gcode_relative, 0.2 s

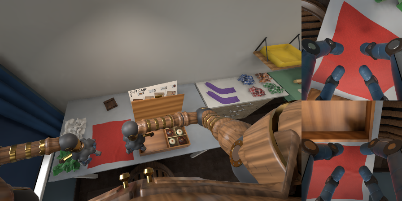R 328 44 174, 0 -1 -100, -70 72 0, 50, tips 0 -35 179, 35 0 179, 0 34 179, -35 0 179. L 333 348 143, 0 0 -100, 32 95 0, 50, tips 0 35 179, 34 0 179, 0 -34 178, -34 0 179. Base. Camera 106 -11 1010, 55 -11 -83, -19 -98 0

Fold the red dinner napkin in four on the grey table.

T1 G91 G1 X-10.5 Y26.4 Z-12.5
T2 G91 G1 X-8.6 Y12.1 Z-6.6 A-0.1 B0.0 C-6.4 S50.1
